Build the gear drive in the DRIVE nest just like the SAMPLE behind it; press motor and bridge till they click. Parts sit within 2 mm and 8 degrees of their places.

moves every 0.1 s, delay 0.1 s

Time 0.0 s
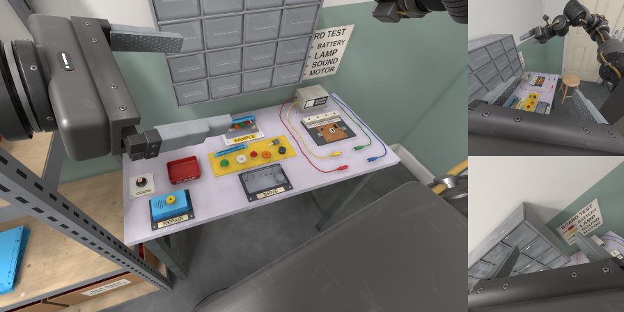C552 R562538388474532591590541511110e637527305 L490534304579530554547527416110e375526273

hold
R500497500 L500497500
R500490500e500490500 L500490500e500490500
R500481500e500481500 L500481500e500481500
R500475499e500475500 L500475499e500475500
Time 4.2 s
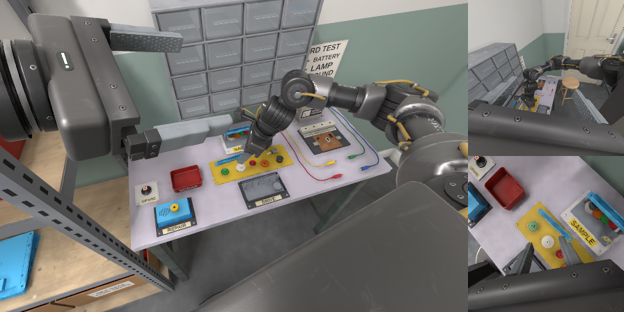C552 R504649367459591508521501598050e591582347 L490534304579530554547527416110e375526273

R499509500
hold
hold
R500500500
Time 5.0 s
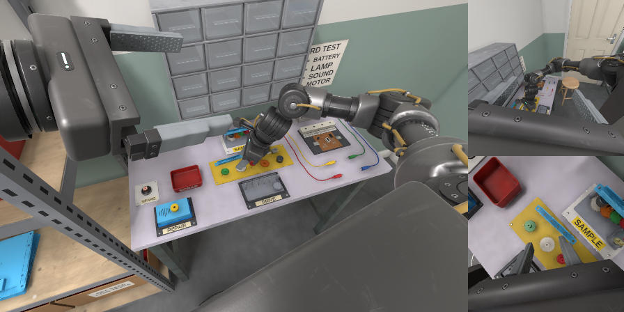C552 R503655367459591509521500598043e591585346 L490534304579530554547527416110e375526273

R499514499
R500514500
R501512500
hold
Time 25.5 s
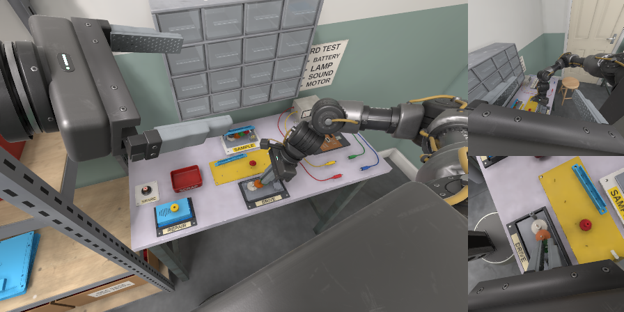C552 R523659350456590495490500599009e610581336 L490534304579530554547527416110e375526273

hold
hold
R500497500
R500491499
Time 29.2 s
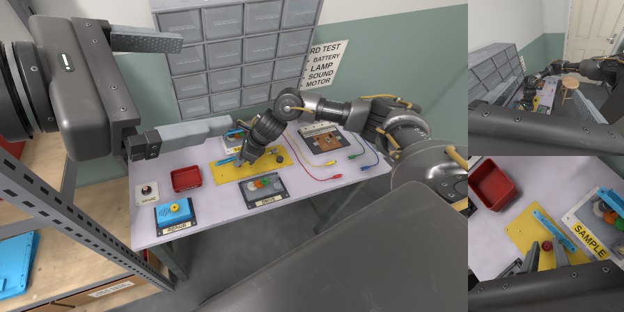C552 R500660370457590509521501598026e588589346 L490534304579530554547527416110e375526273

hold
hold
R500500499501500500474
hold
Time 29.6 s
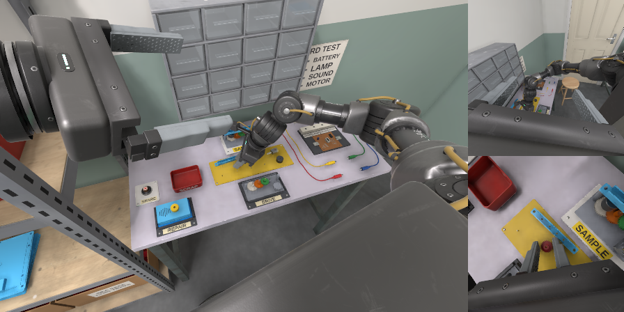C552 R500661370457590509521500598026e588590345 L490534304579530554547527416110e375526273

hold
hold
hold
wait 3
R500490500
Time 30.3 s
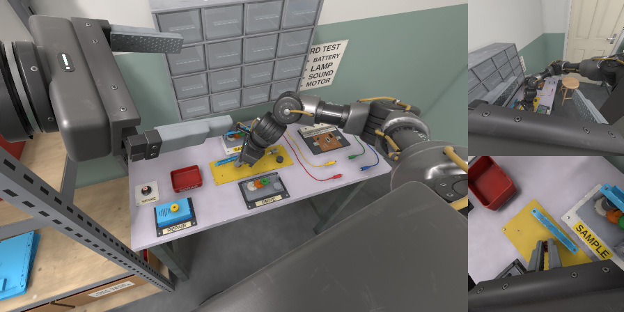C552 R500661370457590509521500598009e588590345 L490534304579530554547527416110e375526273

R501481500
R505479497500499500500
R511483492499497500500
R520483486499494500500
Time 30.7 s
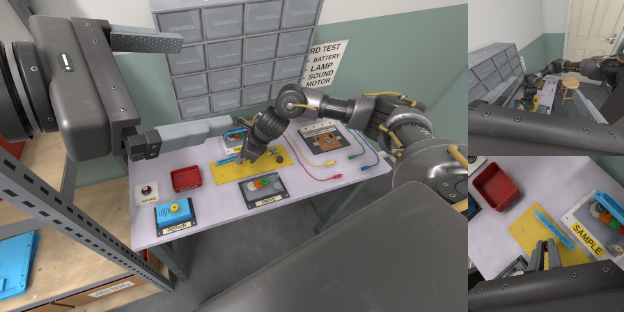C552 R501655369457590509520500598009e589587346 L490534304579530554547527416110e375526273

R528483481500492500500
R535488476500489500500
R538496473499486500500
R538502473499486500500
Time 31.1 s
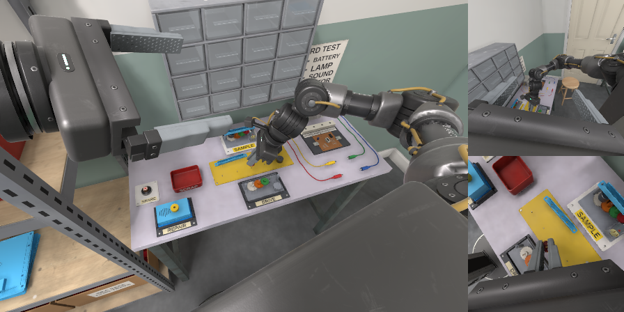C552 R515650360456590502505500600009e603580341 L490534304579530554547527416110e375526273

R535503475500487500500
R527503481500490500500
R518502487500493500500
R509501493
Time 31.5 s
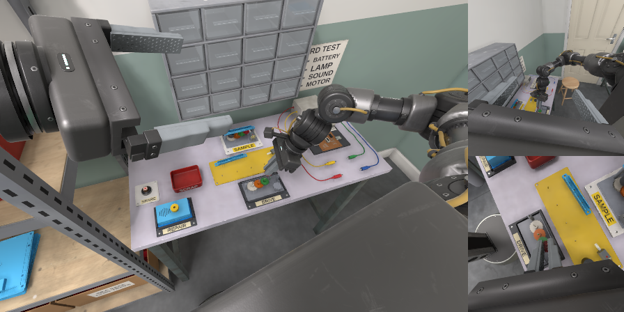C552 R525651353456590497492500600009e612577336 L490534304579530554547527416110e375526273

hold
hold
hold
R500501500
R500502500
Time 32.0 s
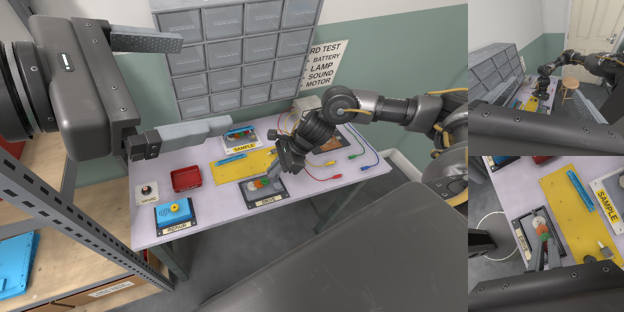C552 R527651351456590496490500599009e614576335 L490534304579530554547527416110e375526273

R500503500
R500503500
R500504500
R500504500
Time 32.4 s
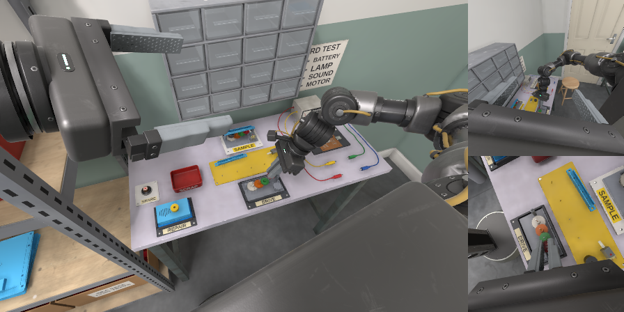C552 R527652352456590496490500599009e614577335 L490534304579530554547527416110e375526273

R500504500
R500505500
R500506500
R500506500
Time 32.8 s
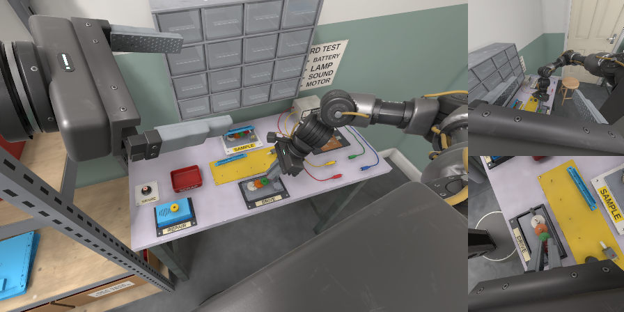C552 R527654352456590496490500599009e613578334 L490534304579530554547527416110e375526273

R500506500
R500506500
R500506500
R500506500
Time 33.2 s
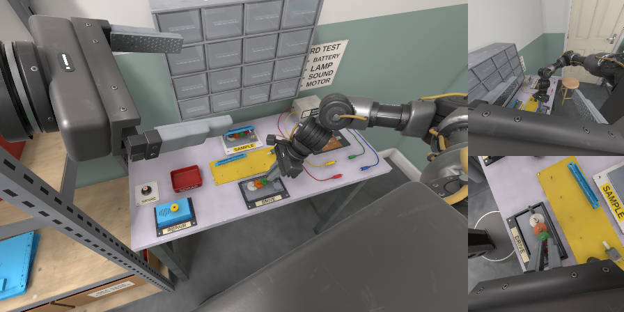C552 R527656352456590496490500599009e613579334 L490534304579530554547527416110e375526273

hold
R500502499
hold
hold
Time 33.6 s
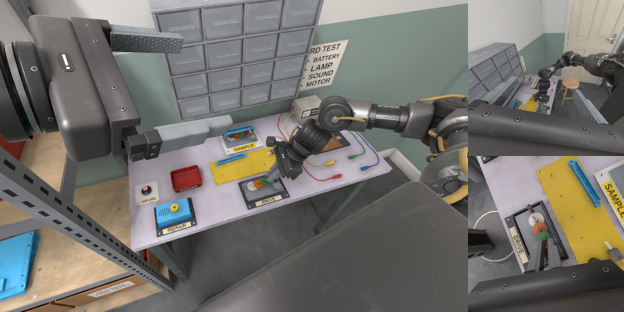C552 R527658352456590496490500599009e613580334 L490534304579530554547527416110e375526273

R500500500
R500500500500500500513
hold
hold
hold
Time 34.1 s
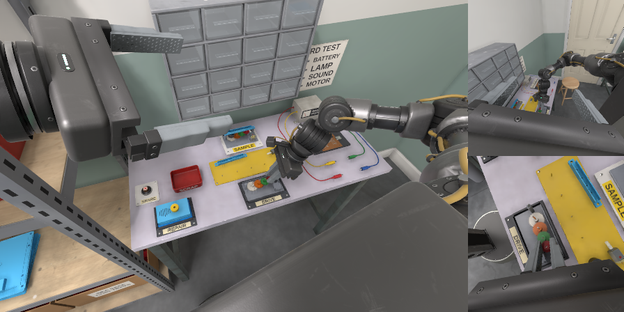C552 R527658352456590496490500599022e613580334 L490534304579530554547527416110e375526273

R500498500
R500490500
R501482502
R504483508500505500500
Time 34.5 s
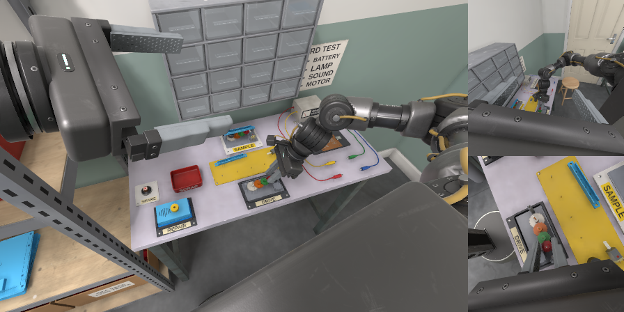C552 R527656352456590496490500600022e613579334 L490534304579530554547527416110e375526273

R508490517500512500520
R515498529499520499500
R520502539499526499500
R522506543500529499500
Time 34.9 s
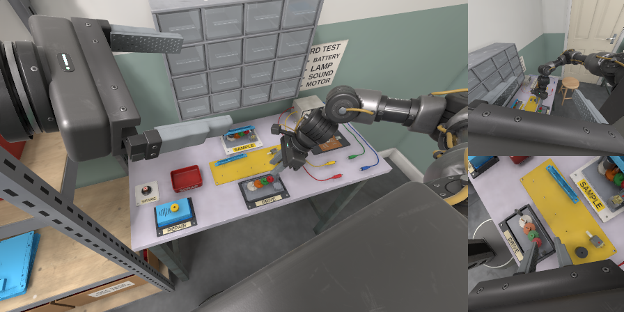C552 R531652360457590503509500600039e615576334 L490534304579530554547527416110e375526273

R521510541500528499500
R516510531501521499500
R511508521501514499500
R506504511501508500500
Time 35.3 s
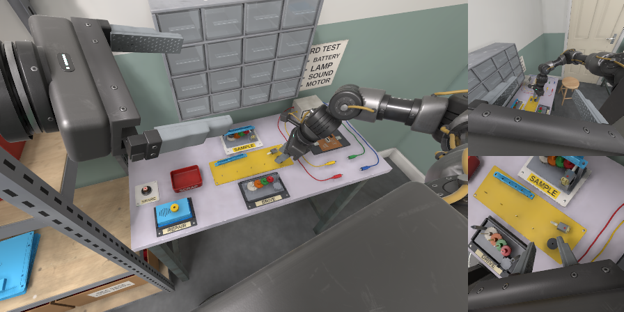C552 R539656374461591517541500591042e617576332 L490534304579530554547527416110e375526273

R502501504500503500500
hold
hold
hold
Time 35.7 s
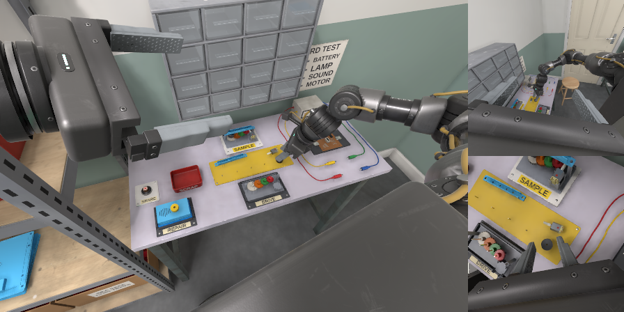C552 R540656376462591519545500589042e617576332 L490534304579530554547527416110e375526273

R499507500e499500501
R499513500
R500516500
R500514500
R500509500
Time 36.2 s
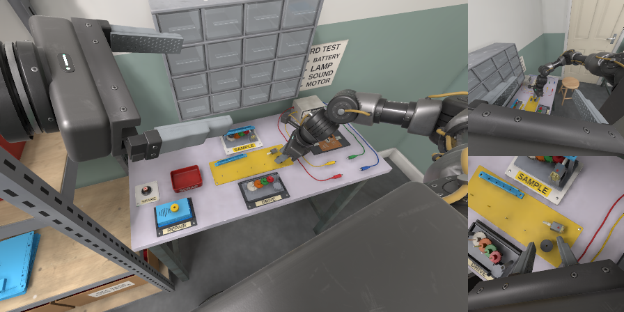C552 R539661376462591519545500589042e616578333 L490535304579530554547527416110e375526273

hold
hold
hold
R500500500500500500460
R500500500500500500460
